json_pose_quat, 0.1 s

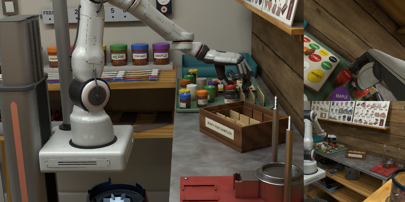R 599 259 46, 36 -1 -93, 93 3 36, 17, tips 21 47 176, 33 85 178, 9 86 178, -14 57 93, -30 55 85. Base. Camera 410 -1591 509, -8 96 -26, 100 7 -4
{"arm": {"position": [0.599, 0.259, 0.046], "rotation": [0.134, 0.685, 0.705, 0.126], "gripper": 0.017, "thumb": [0.021, 0.047, 0.176], "index": [0.033, 0.085, 0.178], "middle": [0.009, 0.086, 0.178], "ring": [-0.014, 0.057, 0.093], "little": [-0.030, 0.055, 0.085]}, "base": [0.000, 0.000, 0.000]}

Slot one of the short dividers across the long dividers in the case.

{"arm": {"position": [0.599, 0.260, 0.045], "gripper": 0.009, "thumb": [0.021, 0.051, 0.176], "index": [0.033, 0.081, 0.178], "middle": [0.009, 0.081, 0.178], "ring": [-0.014, 0.057, 0.094]}}
